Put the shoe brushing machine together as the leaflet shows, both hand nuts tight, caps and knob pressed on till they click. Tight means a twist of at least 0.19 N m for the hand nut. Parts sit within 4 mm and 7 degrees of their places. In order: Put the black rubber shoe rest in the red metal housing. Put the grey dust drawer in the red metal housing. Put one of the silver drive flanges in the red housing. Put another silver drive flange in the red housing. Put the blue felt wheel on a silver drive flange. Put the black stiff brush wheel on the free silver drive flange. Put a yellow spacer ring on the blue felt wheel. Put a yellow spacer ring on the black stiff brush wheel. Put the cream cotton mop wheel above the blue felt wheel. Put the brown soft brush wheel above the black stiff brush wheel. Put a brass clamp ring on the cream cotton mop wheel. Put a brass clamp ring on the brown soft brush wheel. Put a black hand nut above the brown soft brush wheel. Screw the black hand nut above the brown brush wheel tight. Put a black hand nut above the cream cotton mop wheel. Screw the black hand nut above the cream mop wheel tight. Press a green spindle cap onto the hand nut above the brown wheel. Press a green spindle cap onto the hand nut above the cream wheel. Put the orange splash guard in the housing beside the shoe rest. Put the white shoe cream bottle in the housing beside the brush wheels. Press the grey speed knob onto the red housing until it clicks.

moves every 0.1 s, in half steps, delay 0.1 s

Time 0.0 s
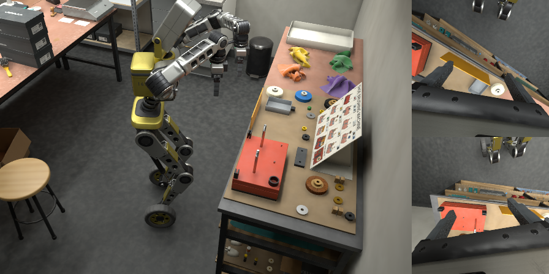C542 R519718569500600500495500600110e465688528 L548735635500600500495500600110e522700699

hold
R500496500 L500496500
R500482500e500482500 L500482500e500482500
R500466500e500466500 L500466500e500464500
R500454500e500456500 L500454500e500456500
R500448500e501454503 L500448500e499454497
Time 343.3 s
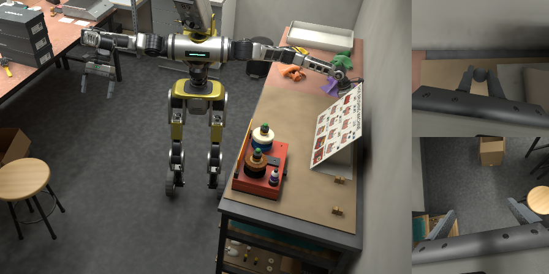C542 R394722553483582445405500530110e370702642 L707786636547582467442501419028e614736684

L435424528499538502500
L425428514500538500500
L418444485500532500500e468494539
L415462458501526503500e471502528
L418482436499518502500e479502520
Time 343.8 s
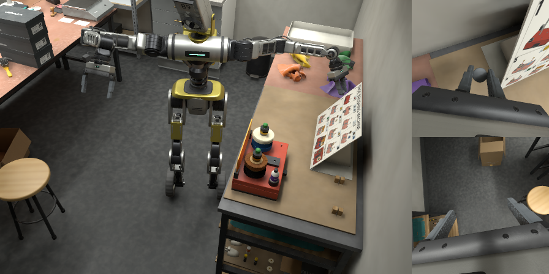C542 R394722553483582445405500530110e370702642 L687767638535582454420501441028e604732697

L421494424499510502500e488502511
L423500418499508502500e496504502
L426502417499508502500e502504497
L428502418499508502500e507502493
L428502418499506502500e515500486
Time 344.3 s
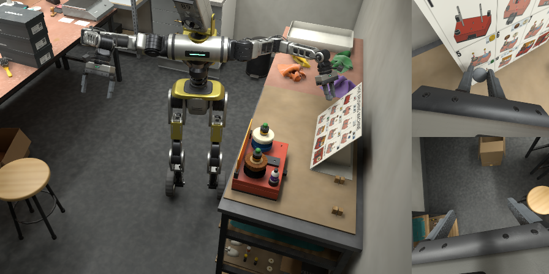C542 R394722553483582445405500530110e370702642 L666766618529582451414500449028e604733698

L428500418500506500500e521496480
L428500418500508500500e526494477
L428502418500508500500e530496470
L426502420500508500500e533496462
L425504422499512502500e534496458
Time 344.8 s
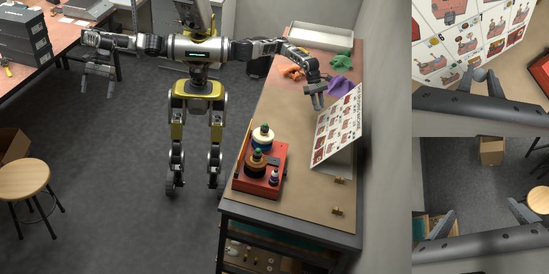C542 R394722553483582445405500530110e370702642 L646766595526582450411501454028e611732690

L423510425499516502500e535494453
L418514429500520500500e534492451
L414516431498524499500e531492451
L413522435500530500500e531488448
L413526440500532500500e530484443
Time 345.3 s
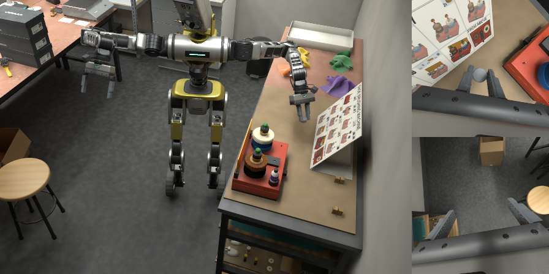C542 R394722553483582445405500530110e370702642 L624770576517582445404500471028e620729676

L412528441499534502500e527482436
L413526443499532502500e526480431
L428522453500528500500e521480434
L448516466500520500500e514484449
L474508482499512502500
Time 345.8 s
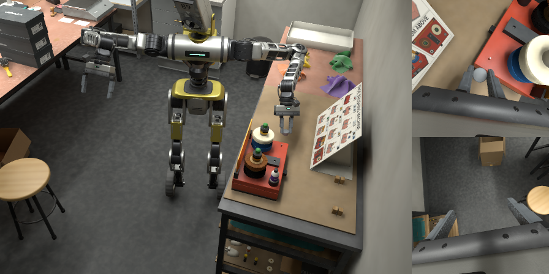C542 R394722553483582445405500530110e370702642 L602777561501582443400500499028e627724659

L492502494
L500500500500500500500
hold
hold
L501500481
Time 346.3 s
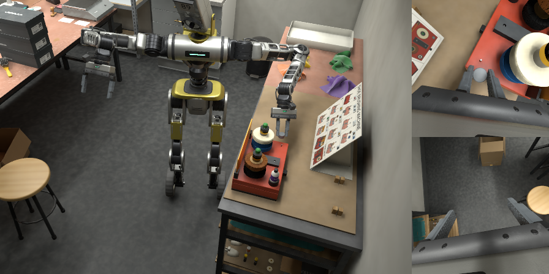C542 R394722553483582445405500530110e370702642 L600777560499582443400500502028e627723658

L500500461
L500502454
L500502461
L500506478
L500510493
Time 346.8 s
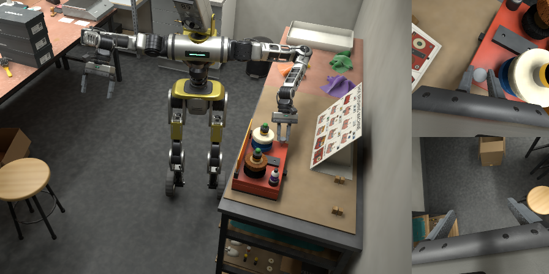C542 R394722553483582445405500530110e370702642 L600778551499582443400500502028e628720648

L501512498
L500512500
L500512500
L500512500
hold
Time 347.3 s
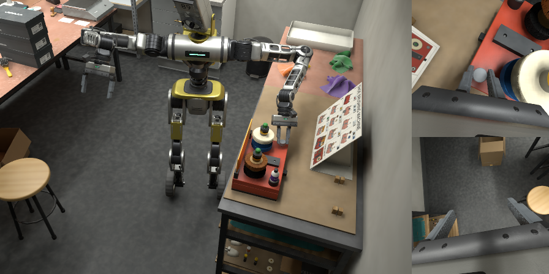C542 R394722553483582445405500530110e370702642 L600781550499582443400500502028e628719646

hold
hold
L500508500
L500518500
L500522500
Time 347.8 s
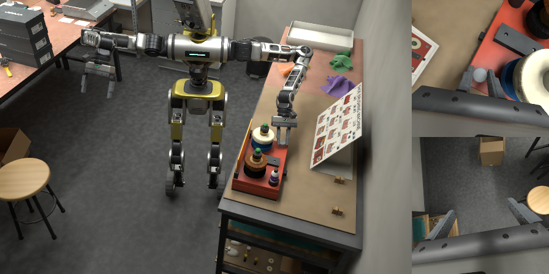C542 R394722553483582445405500530110e370702642 L600783550499582443400500502028e628719645

L500518500
L502516501
hold
hold
L501508503
L501500503
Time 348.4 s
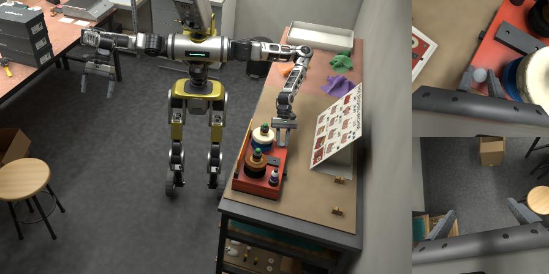C542 R394722553483582445405500530110e370702642 L600784550499581442400500502028e628719645

L501498503
hold
hold
hold
L502498501500500500516
hold
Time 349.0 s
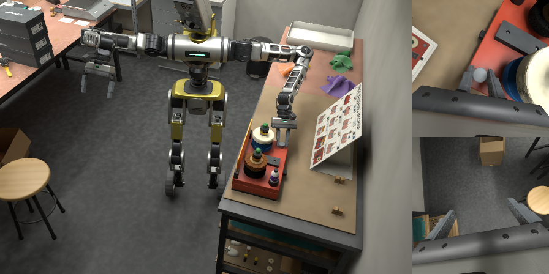C542 R394722553483582445405500530110e370702642 L600784550499582443400500502028e628719645

hold
hold
L499494502
L498476513
L499454526
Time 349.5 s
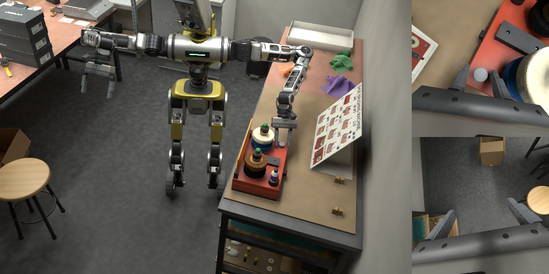C542 R394722553483582445405500530110e370702642 L600783551499582443400500502044e628719647

L499438533
L497430539
L491422545
L484416547503500499500
L480412550
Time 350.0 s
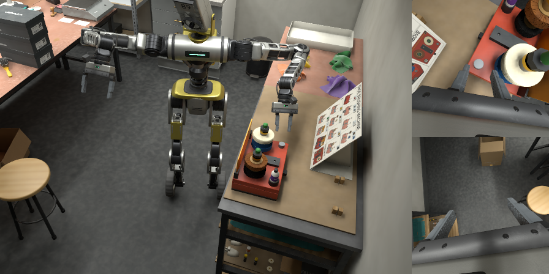C542 R394722553483582445405500530110e370702642 L599766560499582442400500502044e627723658

L480410550
L474412548
L467414548
L463416547500500500500e503500478
L464420545e506496467
